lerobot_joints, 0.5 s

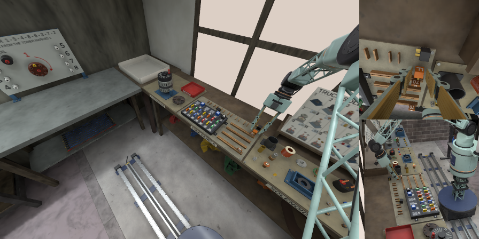R joints -16 57 76 7 71 13, 790 267 29, -43 0 -90, 0 -100 0, 42. Torso joints 155. Base. Camera 35 266 711, 47 48 -74, 71 -70 0
{"j1.pos": -16.5, "j2.pos": 57.1, "j3.pos": 76.4, "j4.pos": 7.3, "j5.pos": 71.0, "j6.pos": 12.7, "grip.pos": 24, "t1.pos": 154.7, "forward.pos": 0.0, "left.pos": 0.0, "turn_left.pos": 0.0}

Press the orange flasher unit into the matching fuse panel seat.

{"j1.pos": -16.4, "j2.pos": 57.8, "j3.pos": 76.4, "j4.pos": 7.5, "j5.pos": 70.1, "j6.pos": 12.4, "grip.pos": 1, "t1.pos": 154.8, "forward.pos": 0.0, "left.pos": -0.2, "turn_left.pos": 0.0}
